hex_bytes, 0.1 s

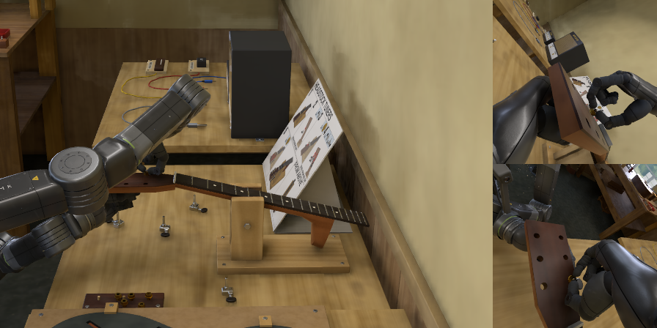R -204 670 1517, 0 100 0, -82 0 58, 1, tips 18 34 106, 18 57 108, 7 44 72, -10 40 64, -21 40 57. L -215 694 1513, 96 -26 10, 11 1 -99, 5, tips 16 -32 124, 16 -59 125, 7 -45 62, -10 -43 56, -22 -42 51. Base. Camera 865, 1 39 92, 100 -2 0

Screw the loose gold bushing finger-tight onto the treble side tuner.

8087F47FF7FD814A03FED7FE8157ED8008008008018007F280080D7F2800800800800800800800800800FFF800800800800800800800800800800800800800800800800800800
